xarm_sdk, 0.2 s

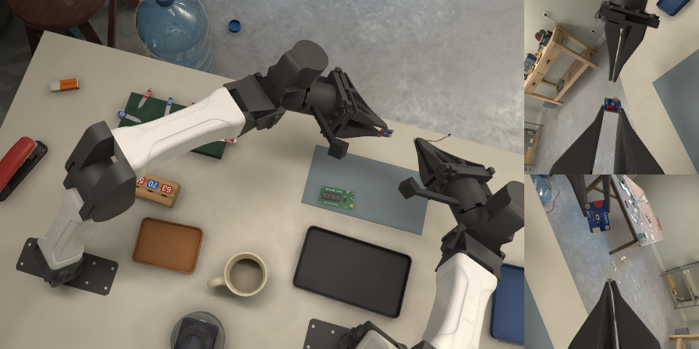R 434 -293 187, 85 39 -36, 46 -21 86, 4. L 432 -211 211, 21 -90 -38, -50 24 -83, 17. Camera 115 -81 943, 24 5 -97, 27 -96 1
right.set_servo_cartesian([434.2, -293.4, 186.6, 112.6, -21.1, 106.4])
right.set_gripper_position(45)
left.set_servo_cartesian([431.5, -211.4, 210.9, -114.6, -23.5, -156.4])
left.set_gripper_position(191)

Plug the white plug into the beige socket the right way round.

right.set_servo_cartesian([434.2, -293.5, 186.6, 112.7, -21.1, 106.4])
right.set_gripper_position(0)
left.set_gripper_position(77)
